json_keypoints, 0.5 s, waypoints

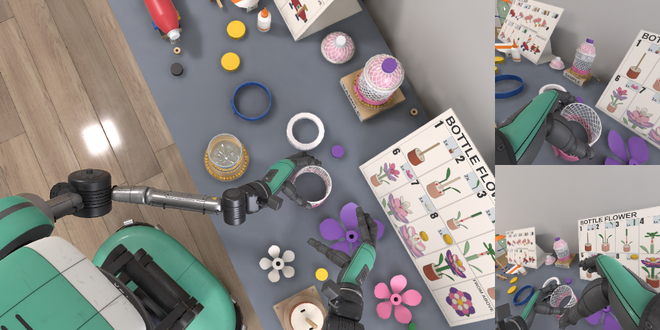R 507 -230 218, 26 75 -61, 96 -29 6, 96, tips 15 -12 123, 21 106 124, 4 106 125, -13 107 122, -28 104 102. L 570 -127 71, 39 -68 -62, -86 -50 1, 88, tips 15 6 124, 21 -97 125, 4 -97 126, -12 -95 121, -27 -93 108. Base. Camera 320 -151 1370, 14 13 -98, 67 -74 0
{"right": {"points": [475.1, -319.3, 291.8, 451.5, -213.0, 215.0, 562.3, -246.6, 221.9], "thumb": [15.0, -12.0, 123.1], "index": [21.1, 105.7, 124.2], "middle": [4.0, 106.3, 125.3], "ring": [-12.5, 106.7, 121.6], "little": [-28.1, 104.4, 102.2]}, "left": {"points": [523.2, -45.2, 145.3, 523.1, -154.0, 71.1, 616.8, -99.5, 70.4], "thumb": [14.7, 6.2, 124.2], "index": [21.2, -97.2, 125.4], "middle": [3.8, -97.0, 125.9], "ring": [-12.4, -94.9, 121.3], "little": [-27.4, -93.4, 107.5]}, "base": [0.0, 0.0, 0.000]}

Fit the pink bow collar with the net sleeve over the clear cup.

{"right": {"points": [475.2, -319.2, 291.8, 451.5, -212.9, 215.0, 562.3, -246.6, 221.9], "thumb": [14.9, -12.0, 123.1]}, "left": {"points": [523.2, -45.2, 145.4, 519.9, -156.0, 71.3, 620.2, -97.7, 70.4], "thumb": [15.1, 20.1, 118.6], "index": [21.3, -113.0, 119.8], "middle": [3.8, -113.3, 121.0], "ring": [-12.4, -113.9, 117.8], "little": [-28.0, -109.0, 98.6]}}
